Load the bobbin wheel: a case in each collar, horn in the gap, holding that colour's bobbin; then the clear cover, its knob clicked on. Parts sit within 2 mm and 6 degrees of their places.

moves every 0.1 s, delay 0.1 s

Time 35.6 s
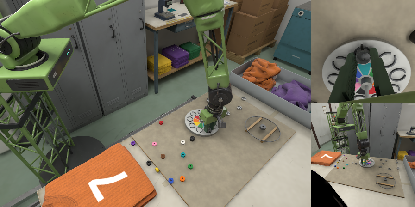C543 R563681392500600500410500457023e516512401

hold
R500500500500500500510
R500500500500500500507
hold
R500500500
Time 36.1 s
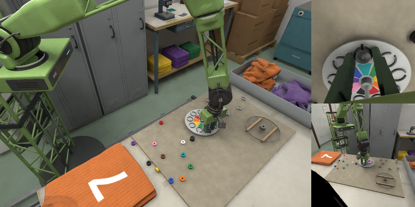C543 R563681392500600500410500457030e516512402

hold
hold
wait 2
R500492500
R501482501500499500510
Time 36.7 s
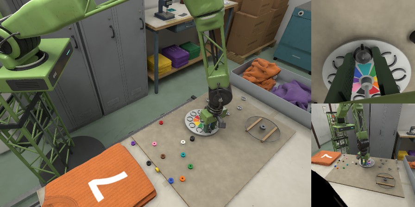C543 R563681392500600500410500457030e516512402

R503470506500496500500
R506464514500493500500
R512471528500486500500
R518483540500479500500
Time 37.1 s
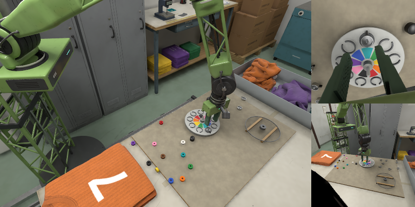C543 R565668396500600500413500450040e513503405

R523495551500473500500
R525499556500470500500
R527500558500469500500
R527501559500468500500
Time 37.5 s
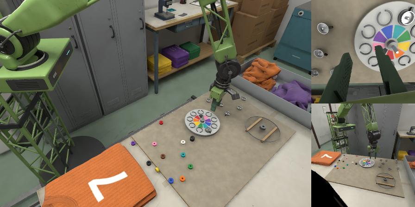C543 R576665421500600500445500417040e515504425

R526500559500468500500
R526499559500469500500
R527500559500469500500
R527501559500469500500
